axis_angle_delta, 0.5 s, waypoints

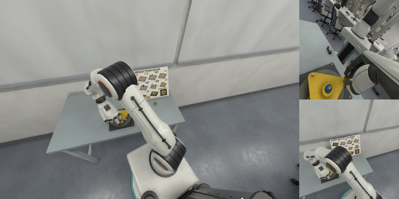R 456 169 103, -3 -1 -100, -97 -26 3, 15, tips 22 46 177, 34 83 178, 8 83 178, -15 60 80, -31 59 73. Camera 9 122 804, 56 -30 -77, -47 -88 0

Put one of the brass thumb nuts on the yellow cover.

position: -0.3 0.2 -0.8; rotation: 0.39 0.91 -0.12 0.8; gripper: 0.1; thumb: 0.1 1.1 -0.3; index: -0.1 -0.6 -0.2; middle: 0.0 -0.5 -0.2; ring: 0.0 0.0 0.0; little: 0.1 0.0 0.0
